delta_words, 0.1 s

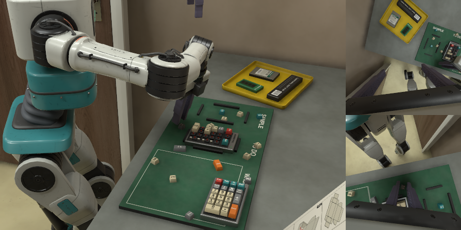R 26 733 1157, -20 97 16, 63 0 78, 24. L 77 480 1460, 0 100 0, 15 0 -99, 128. Base. Camera 1580, 0 53 85, 100 -1 0

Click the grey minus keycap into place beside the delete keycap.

R down 8 B500500500
